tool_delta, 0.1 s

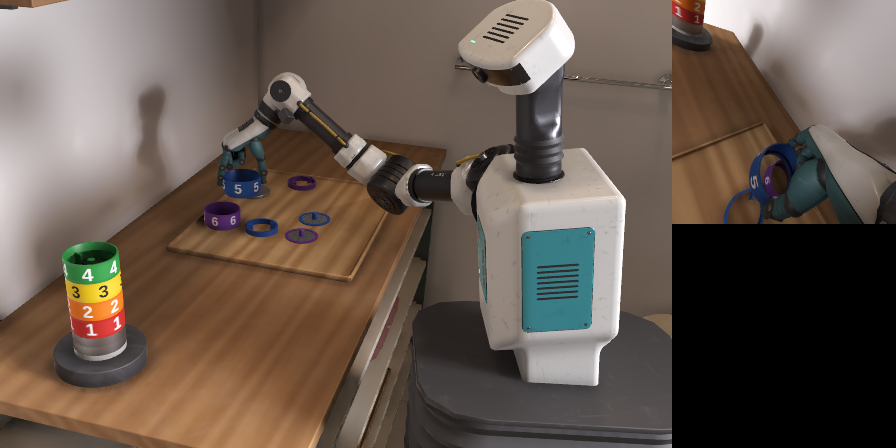R -187 599 1521, 0 100 1, -98 0 -21, 55, tips 15 -1 125, 15 93 127, 7 45 63, -10 43 56, -22 42 51. Base. Camera 1543, 2 42 91, 100 -4 0

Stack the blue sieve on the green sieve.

R543535485500501493485t501521501i501483501m500500500r500499501l501499500 B500500500
